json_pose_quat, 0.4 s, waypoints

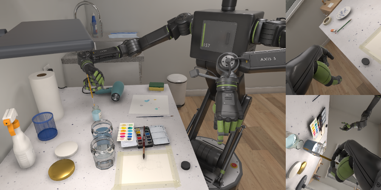R 630 -320 174, 80 47 -38, -51 86 0, 0, tips 18 37 106, 20 52 108, 7 44 65, -10 42 58, -22 41 53. L 523 222 156, -1 0 -100, -84 -54 1, 38, tips 15 -11 124, 15 -83 126, 6 -44 74, -10 -40 66, -21 -39 59. Camera 1053 384 565, -65 -60 -47, -67 74 -2
{"right": {"position": [0.630, -0.320, 0.174], "rotation": [0.536, -0.219, 0.802, 0.146], "gripper": 0.000, "thumb": [0.018, 0.037, 0.106], "index": [0.020, 0.052, 0.108], "middle": [0.007, 0.044, 0.065], "ring": [-0.010, 0.042, 0.058], "little": [-0.022, 0.041, 0.053]}, "left": {"position": [0.523, 0.222, 0.156], "rotation": [0.002, 0.877, -0.480, -0.003], "gripper": 0.038, "thumb": [0.015, -0.011, 0.124], "index": [0.015, -0.083, 0.126], "middle": [0.006, -0.044, 0.074], "ring": [-0.010, -0.040, 0.066], "little": [-0.021, -0.039, 0.059]}}

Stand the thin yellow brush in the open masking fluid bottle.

{"right": {"position": [0.619, -0.325, 0.138], "rotation": [0.531, -0.222, 0.805, 0.145], "gripper": 0.001, "thumb": [0.019, 0.039, 0.105], "index": [0.020, 0.049, 0.106], "middle": [0.007, 0.044, 0.067], "ring": [-0.010, 0.042, 0.060], "little": [-0.021, 0.041, 0.054]}, "left": {"thumb": [0.015, -0.010, 0.124], "middle": [0.007, -0.043, 0.074]}}
